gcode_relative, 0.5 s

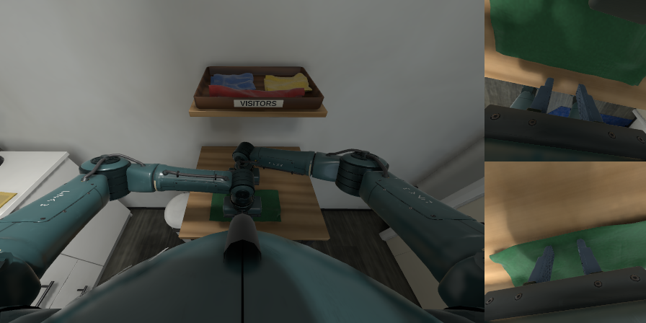R 460 -6 23, -4 0 -100, -1 -100 0, 39. L 328 0 44, -7 0 -100, 1 -100 0, 39. Base. Head 0 48. Camera 108 0 595, 67 0 -74, 0 -100 0

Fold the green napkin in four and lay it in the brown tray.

T1 G91 G1 X-0.6 Y0.4 Z-9.1 A0.0 B0.0 C0.0 S36.5
T2 G91 G1 X0.6 Y-0.7 Z-2.2
